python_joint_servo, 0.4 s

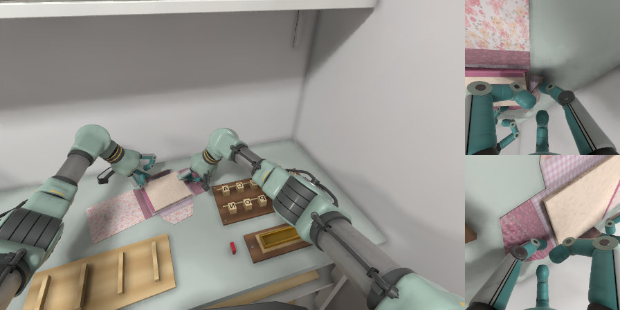R joints 67 -2 -56 40 88 -73 -13, 687 85 13, 26 51 -82, 36 73 57, 10, tips 0 1 146, 17 10 109, -16 10 109. L joints 63 22 -35 48 88 -94 -80, 709 241 19, 30 -34 -89, 47 87 -18, 11, tips 0 2 148, 16 -10 108, -16 -10 108. Torso joints 338. Base. Camera 110 -7 565, 78 -8 -62, -10 -100 0
right.servo_j([1.170, -0.041, -0.978, 0.705, 1.528, -1.277, -0.221])
right.gripper.move(0.010)
right.move_thumb(0.000, 0.001, 0.146)
right.move_index(0.017, 0.010, 0.109)
right.move_middle(-0.016, 0.010, 0.109)
left.servo_j([1.092, 0.392, -0.617, 0.831, 1.534, -1.648, -1.396])
left.gripper.move(0.011)
left.move_thumb(0.000, 0.002, 0.148)
left.move_index(0.016, -0.010, 0.108)
left.move_middle(-0.016, -0.010, 0.108)
torso.move(0.338)
base.move(0.000, 0.000, 0.000)

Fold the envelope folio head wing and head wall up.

right.servo_j([1.161, -0.053, -0.981, 0.664, 1.521, -1.267, -0.250])
right.gripper.move(0.029)
right.move_thumb(0.000, -0.029, 0.156)
left.servo_j([1.084, 0.407, -0.619, 0.892, 1.553, -1.683, -1.342])
left.move_thumb(0.000, -0.003, 0.146)
left.move_middle(-0.017, -0.010, 0.108)
